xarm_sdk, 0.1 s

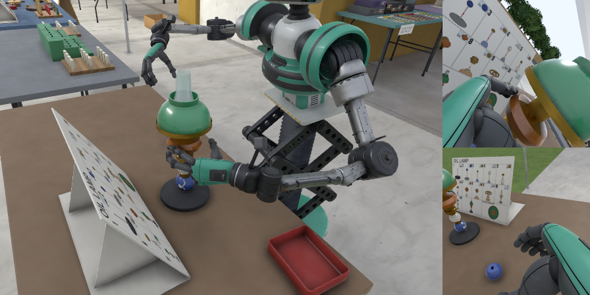R 475 -169 204, -28 64 -72, 92 40 0, 72, tips 15 3 124, 21 90 125, 4 90 125, -12 91 122, -27 92 108. L 509 261 180, 11 -99 -1, -99 -11 0, 96, tips 15 11 123, 23 -101 126, 6 -105 126, -10 -40 66, -21 -39 60. Base. Camera 712 898 618, -34 -76 -55, -92 38 5
right.set_servo_cartesian([474.8, -168.9, 203.6, -180.0, -44.2, 113.3])
right.set_gripper_position(637)
right.move_thumb(15.0, 3.3, 124.0)
right.move_index(21.0, 90.2, 125.1)
right.move_middle(4.1, 90.3, 125.3)
right.move_ring(-12.4, 91.3, 121.6)
right.move_little(-27.3, 92.1, 107.9)
left.set_servo_cartesian([509.0, 260.5, 180.1, 145.7, -89.6, -49.3])
left.set_gripper_position(850)
left.move_thumb(14.9, 11.3, 123.1)
left.move_index(23.0, -100.9, 125.8)
left.move_middle(6.1, -105.3, 125.8)
left.move_ring(-9.8, -40.4, 66.2)
left.move_little(-21.4, -38.9, 59.6)
base.move(0.0, 0.0, 0.0)

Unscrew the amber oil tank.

right.set_servo_cartesian([474.8, -169.1, 203.5, -180.0, -44.2, 113.3])
right.set_gripper_position(640)
right.move_thumb(15.1, 3.0, 124.0)
right.move_index(21.0, 90.4, 125.1)
right.move_middle(4.0, 89.7, 125.3)
right.move_ring(-12.5, 91.1, 121.6)
right.move_little(-27.1, 92.0, 108.0)
left.set_servo_cartesian([519.0, 253.6, 181.8, 135.8, -89.6, -58.7])
left.move_thumb(15.3, 11.8, 122.8)
left.move_index(23.3, -105.1, 124.2)
left.move_middle(6.0, -104.8, 125.8)
left.move_little(-21.2, -38.8, 59.7)
